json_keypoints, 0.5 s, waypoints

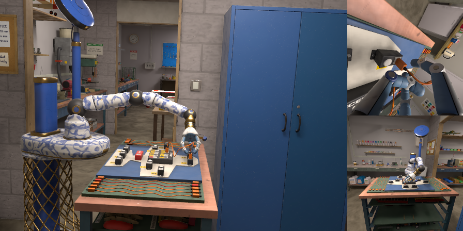R 732 49 95, 28 -68 -68, 13 -67 73, 33, tips 0 28 100, 20 11 147, -20 12 146. Base. Camera 1235 -1592 555, -34 93 -15, 93 35 4
{"arm": {"points": [699.1, 130.5, 176.1, 728.7, 66.5, 75.5, 735.7, 31.0, 114.0], "thumb": [0.0, 27.6, 100.4], "index": [19.7, 11.1, 146.5], "middle": [-19.9, 11.6, 146.5]}, "base": [0.0, 0.0, 0.000]}

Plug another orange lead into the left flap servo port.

{"arm": {"points": [680.1, 166.6, 256.3, 712.4, 116.4, 148.9, 717.4, 76.0, 182.2], "thumb": [0.0, 28.4, 102.1], "index": [19.6, 11.1, 146.6], "middle": [-19.2, 11.4, 146.4]}, "base": [0.0, -0.1, 0.000]}
